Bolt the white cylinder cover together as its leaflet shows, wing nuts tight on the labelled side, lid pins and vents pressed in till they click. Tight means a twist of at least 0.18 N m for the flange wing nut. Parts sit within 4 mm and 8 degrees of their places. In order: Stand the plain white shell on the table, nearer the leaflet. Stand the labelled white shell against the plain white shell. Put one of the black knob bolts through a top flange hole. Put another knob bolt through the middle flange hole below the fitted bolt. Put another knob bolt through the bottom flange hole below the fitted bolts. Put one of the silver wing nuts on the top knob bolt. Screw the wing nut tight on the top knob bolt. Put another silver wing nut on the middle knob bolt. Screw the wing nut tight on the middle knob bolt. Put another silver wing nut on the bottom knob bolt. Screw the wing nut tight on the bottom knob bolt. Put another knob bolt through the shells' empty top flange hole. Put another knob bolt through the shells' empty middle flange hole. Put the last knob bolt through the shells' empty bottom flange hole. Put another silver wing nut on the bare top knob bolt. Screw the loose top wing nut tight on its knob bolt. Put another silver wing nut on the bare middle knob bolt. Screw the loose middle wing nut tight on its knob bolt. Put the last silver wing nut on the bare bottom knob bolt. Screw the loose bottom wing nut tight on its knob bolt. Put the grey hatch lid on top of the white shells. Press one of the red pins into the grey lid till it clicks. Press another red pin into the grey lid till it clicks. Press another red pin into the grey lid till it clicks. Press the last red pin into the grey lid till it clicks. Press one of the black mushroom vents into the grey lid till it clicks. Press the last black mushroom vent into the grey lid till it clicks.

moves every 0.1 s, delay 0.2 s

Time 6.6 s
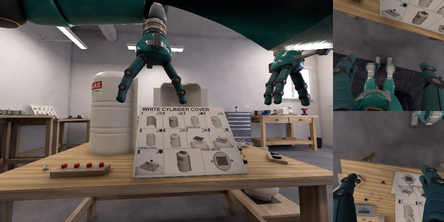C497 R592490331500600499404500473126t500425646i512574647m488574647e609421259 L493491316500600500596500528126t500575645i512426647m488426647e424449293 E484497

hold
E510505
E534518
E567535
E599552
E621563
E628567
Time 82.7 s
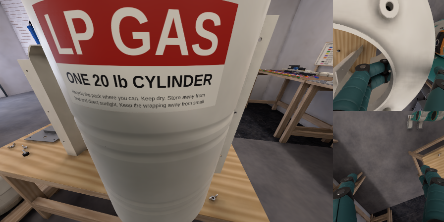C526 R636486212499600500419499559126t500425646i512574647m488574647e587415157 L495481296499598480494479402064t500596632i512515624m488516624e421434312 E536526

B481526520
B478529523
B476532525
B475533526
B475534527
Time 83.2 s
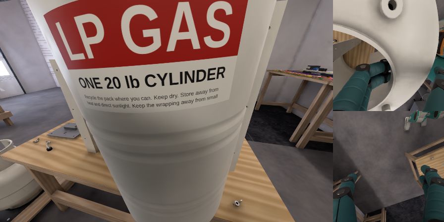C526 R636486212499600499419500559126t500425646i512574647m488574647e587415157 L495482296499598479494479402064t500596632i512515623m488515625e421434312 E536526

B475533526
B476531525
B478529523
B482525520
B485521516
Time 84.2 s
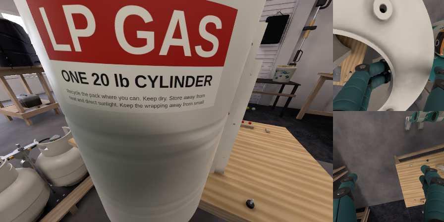C526 R636485212500600499419500559126t500425646i512574647m488574647e588415157 L495482296499598479494479402064t500596632i512515624m488516624e422434312 E536526

hold
hold
hold
hold
hold
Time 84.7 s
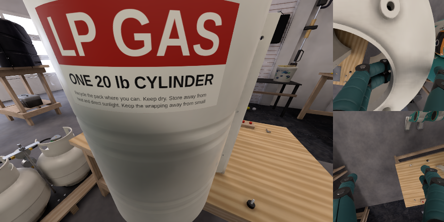C526 R636486212499600500419500559126t500425646i512574647m488574647e588415157 L495481296499598480494480402064t500596632i512515624m488516624e421434312 E536526

R499499501502497499500
R497496503504493498500e504506486 L500496501500501500500
R496495505506487498500e510515476 L500496502500503500500
R495495508509482496500e513521471 L501498503500503500500
R493493511512477494500e511523468 L502499505499504500500
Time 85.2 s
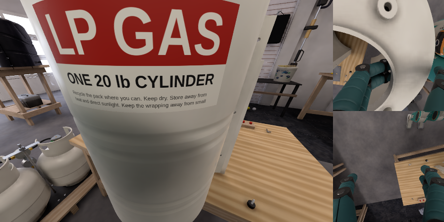C526 R636485213501600502416499554126t500425646i512574647m488574647e588416154 L495481296499598480494480402064t500596632i512515624m488516624e421434312 E536526

R491491514513473492500 L501499507499505500500
R490491515514472491500 L501499508500506500500
R488493516513472490500 L502500510500507500500
R488493517513473489500 L503501513500508500500
R488492518513474488500e518544486 L504501515500508500500
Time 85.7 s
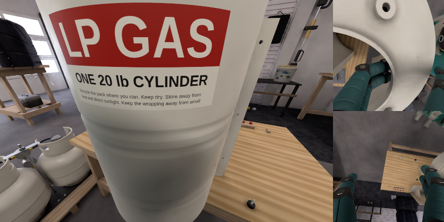C526 R631481220506596526401503512126t500425646i512574647m488574647e594429138 L496483299497598480485479403064t500596632i512515624m488516624e423435313 E536526

R486493520512474487500e520547492 L504501517500508500500
R485493521512474486500e517542498 L504500517500508500500
R484493522512474485500e511530500 L504500516499507500500
R483493523512474484500e507520501 L504499515500506500500
R482495524511475484500e507517503 L503500514500505500500
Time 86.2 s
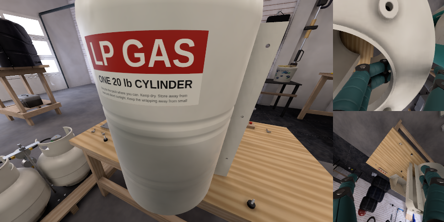C526 R624476232508585552411530466126t500425646i512574647m488574647e603450132 L497485308494598480470479407064t500596632i512515624m488516624e427437315 E536526

R481494526512475484500e507515505 L503500513500504500500
R481494527512475483500e509514508 L503499512500503500500
R480494527512475482500e509518513 L503498510500502501500
R479495528511475483500e512522517 L503497507500501500500
R479495529511475483500e514526525 L502496504500501500500
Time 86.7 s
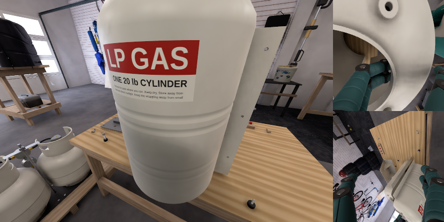C526 R614473246502569572450563441126t500425646i512574647m488574647e607459134 L499486316492598481462479410064t500596632i512515624m488516624e430439316 E536526

R478495530512475482500 L501496502
R477498530511476483500
R477497531512476482500
R477496531512476482500
R476497531512475482500
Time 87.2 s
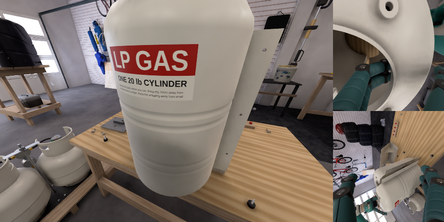C526 R601470263484554582504584446126t500425646i512574647m488574647e614473149 L500486318492598481461479410064t500596632i512515624m488516624e432440317 E536526

R476497531512475482500
R476498532512476482500
R476498532512476482500
R476498531513476483500
R475498532513476483500
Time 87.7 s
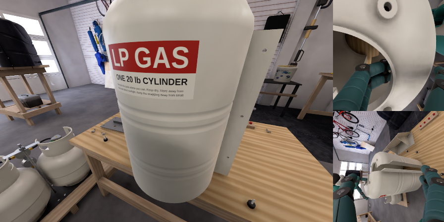C526 R587468281462545581552583479126t500425646i512574647m488574647e617484172 L500486318492598481461480410064t500596632i512515624m488516624e432439317 E536526

R475499532513476483500
R475498532513476483500
R475499532514476483500
R475498532514476483500
R474498532514476484500
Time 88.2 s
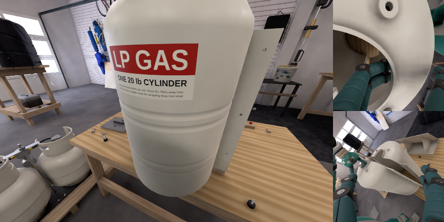C526 R573467299440542568574561528126t500425646i512574647m488574647e611487199 L500486318492598481461480410064t500596632i512515624m488516624e432439316 E536526

R474499532514475484500
R475500532514476484500
R476499530513477486500
R479499526512480488500
R482499521510484490500
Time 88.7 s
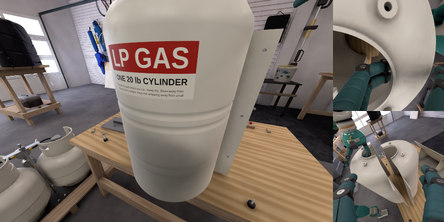C526 R558466316425547547562525574126t500425646i512574647m488574647e598478225 L500486318492598481461480410064t500596632i512515624m488516624e432439316 E536526

R488499515507489493500
R493499509504494495500
R498500503502497497500
R500500500
hold
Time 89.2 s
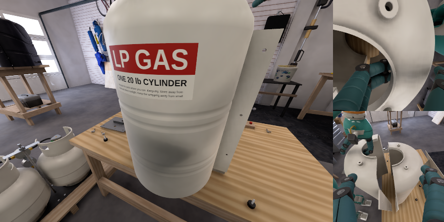C526 R549466326422553533541504591126t500425646i512574647m488574647e582465239 L500486318492598481461480410064t500596632i512515624m488516624e432439316 E536526

hold
hold
hold
L500495499
hold
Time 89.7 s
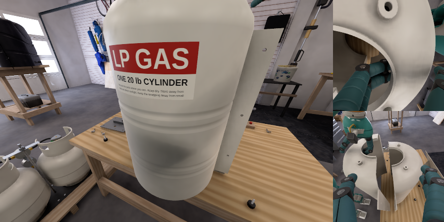C526 R549466326422553533541503591126t500425646i512574647m488574647e582465240 L500486318492598481461479410064t500596632i512515624m488516624e432440316 E536526

L500495499
hold
hold
hold
L500497500
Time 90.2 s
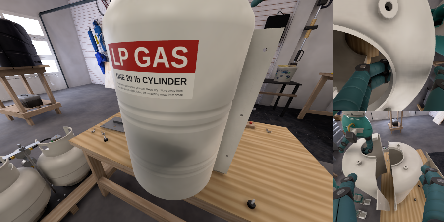C526 R549466326422553533541503591126t500425646i512574647m488574647e582465240 L500486318492598481461480410064t500596632i512515624m488516624e432439316 E536526

R500500499 L500498501
L501500502
L501501502
L502501503
L502502504
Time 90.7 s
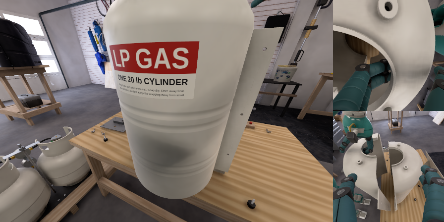C526 R549466326422553533541503591126t500425646i512574647m488574647e582465240 L500486319492598481461480410064t500596632i512515624m488516624e432440317 E536526

L502503505
L503504505
L503505506
L503506507501500499500
L503506507
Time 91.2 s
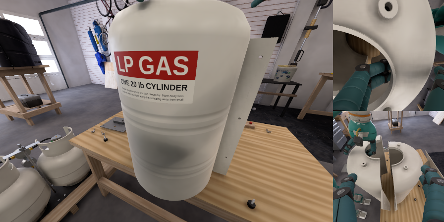C526 R549466326422553533541503591126t500425646i512574647m488574647e582465240 L501490321492598481461479410064t500596632i512515624m488516624e433441317 E536526

L503505507
L504505507
L504504507
L503503507
L503502506
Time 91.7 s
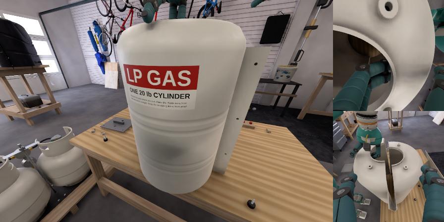C526 R549466326422553533541503591126t500425646i512574647m488574647e582465240 L503495325492598482461481410064t500596632i512515624m488516624e435444318 E536526

L502501505
L502500504
L502499504
L502499504
L501498503
